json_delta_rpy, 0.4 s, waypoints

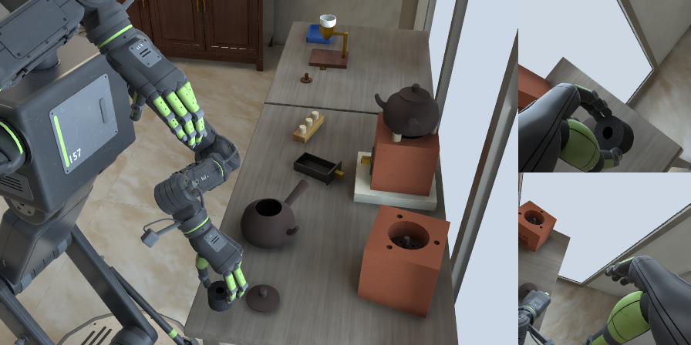R 352 -81 503, 0 0 -100, 100 0 0, 96, tips 15 -12 123, 21 106 124, 4 106 125, -13 107 122, -28 104 102. L 395 -30 83, 0 -1 -100, -99 11 -1, 45, tips 15 -17 124, 24 -76 126, 7 -77 126, -10 -40 59, -21 -39 54. Base. Camera 810 -683 984, -35 71 -62, 90 44 0

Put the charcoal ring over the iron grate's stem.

{"right": {"position": {"x": 0.4, "y": 1.1, "z": 0.1}, "rotation": {"roll": -0.1, "pitch": 0.0, "yaw": 0.0}}, "left": {"position": {"x": 69.7, "y": 52.4, "z": 44.8}, "rotation": {"roll": 0.5, "pitch": 0.4, "yaw": 0.1}, "grip": 0.32, "thumb": {"thumb_x": 0.3, "thumb_y": -11.1, "thumb_z": -1.3}, "index": {"index_x": -0.5, "index_y": 4.9, "index_z": -0.5}, "middle": {"middle_x": -0.1, "middle_y": 6.2, "middle_z": -1.3}, "ring": {"ring_x": -0.5, "ring_y": -1.3, "ring_z": -2.2}, "little": {"little_x": 0.0, "little_y": -1.0, "little_z": -2.0}}, "base": {"forward": 0.0, "left": 0.1, "turn_left": 0.0}}
